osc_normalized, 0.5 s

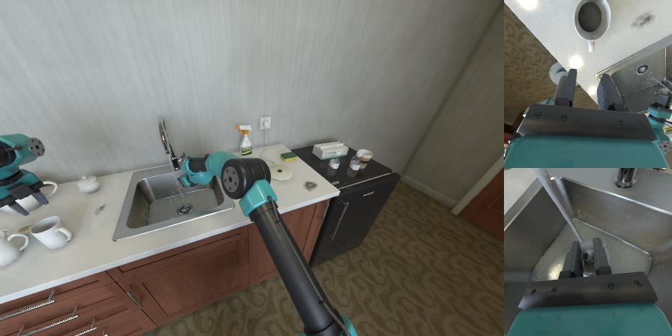R 865 79 960, 66 56 -50, 65 -76 0, 20. L 634 487 1131, 7 4 -100, 77 -64 3, 36. Camera 53 -29 1521, 79 -27 -55, -33 -94 0

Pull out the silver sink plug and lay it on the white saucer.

[0.116, -0.629, 0.277, 0.006, 0.016, -0.098, 0.97, -0.040, -0.022, 0.041, 0.000, 0.000, 0.000, 0.24]
